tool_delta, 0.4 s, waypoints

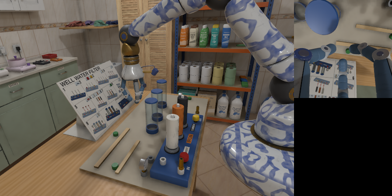R -62 317 704, 2 100 -1, -68 1 -74, 28, tips 0 -23 146, 19 11 145, -18 10 145. Base. Camera 1308, -2 41 91, 100 4 0

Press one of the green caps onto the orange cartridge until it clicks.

R438558573499498512507t500498501i503501502m496502502 B500500500
